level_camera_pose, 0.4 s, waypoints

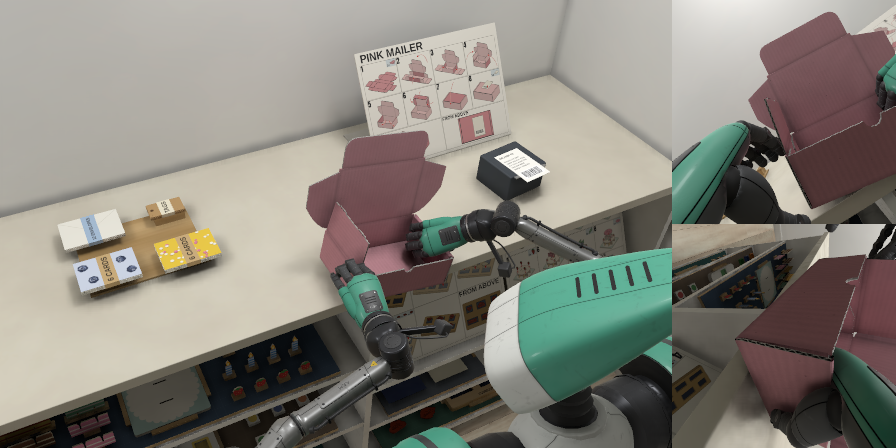R 206 1068 1135, -32 70 64, -90 -1 -44, 4, tips 14 36 123, 20 55 124, 4 54 124, -12 53 121, -27 55 109. L 62 998 931, -22 72 66, 26 70 -67, 70, tips 15 -4 125, 19 -90 125, 4 -89 125, -12 -90 122, -27 -90 109. Base. Camera 1890, 1 66 75, 100 -2 0
R552767534468570564410499456004t500500500i500500500m500500500r500500500l500500500 L516750483478572566526570433070t500500500i500500500m500500500r500500500l500500500 B500500500

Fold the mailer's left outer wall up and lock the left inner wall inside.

R551771534468570564410500456000t505528488i500486494m500495498r500499500l500501500 L517750489488582556503557418070i504499500l500498500
